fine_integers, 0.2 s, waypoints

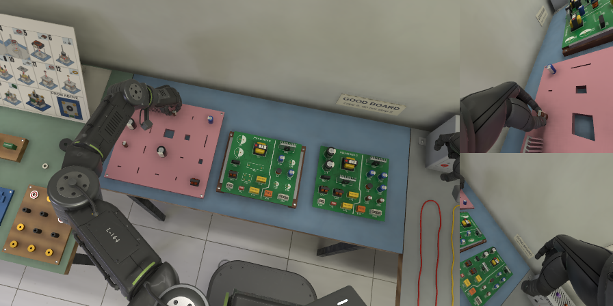R 439 -199 357, 0 0 -100, 97 26 0, 29, tips 13 10 104, 12 68 105, 6 37 63, -8 34 56, -18 32 50. L 567 410 33, 0 0 -100, -70 72 0, 2, tips 12 -29 105, 13 -50 106, 6 -36 62, -8 -34 55, -18 -33 50. Base. Camera 152 145 1009, 31 7 -95, 22 -98 0
43896,-19924,35656,19135,24888,-3,2947,1250,1025,10428,1213,6803,10507,552,3661,6263,-815,3356,5558,-1782,3250,5015,56683,40961,3283,11788,-29106,-41,206,1216,-2865,10540,1307,-5028,10628,564,-3633,6231,-803,-3414,5507,-1802,-3284,5020,0,0,0

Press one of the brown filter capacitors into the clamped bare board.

43959,-19985,35638,19263,24793,-13,3041,1254,940,10430,1214,6836,10509,554,3663,6230,-820,3402,5506,-1764,3252,5027,56683,40961,3683,11787,-29099,-41,0,1416,-4165,9940,1507,-3728,10028,564,-3633,5930,-803,-3414,5307,-1702,-3285,4820,1,5,1
